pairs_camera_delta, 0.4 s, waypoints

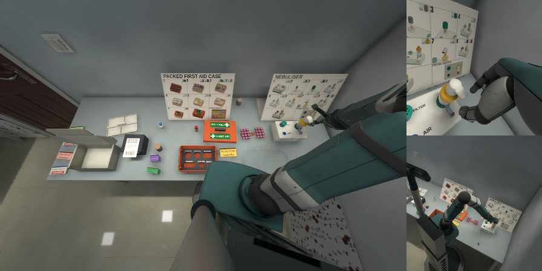R 572 -67 692, -5 25 97, 88 -44 16, 19, tips 15 23 124, 15 69 125, 6 44 74. Base. Camera 822, 0 -40 -92

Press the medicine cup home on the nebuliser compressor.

position x=+11 y=+27 z=+0 rotation rx=+8.5 ry=+2.5 rz=+13.9 grip=-8 thumb thumb_x=+0 thumb_y=+4 thumb_z=+0 index index_x=+0 index_y=-5 index_z=-1 middle middle_x=+0 middle_y=+0 middle_z=+0 | base forward=+0 left=+0 turn_left=+0.0
